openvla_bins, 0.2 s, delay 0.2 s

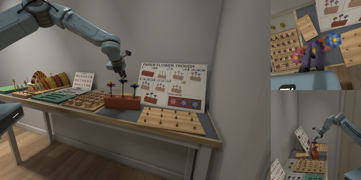R -65 -85 704, 24 62 75, 92 11 -38, 12. Camera 1084, 2 -97 -26

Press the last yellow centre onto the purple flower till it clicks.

127 130 128 128 128 128 0
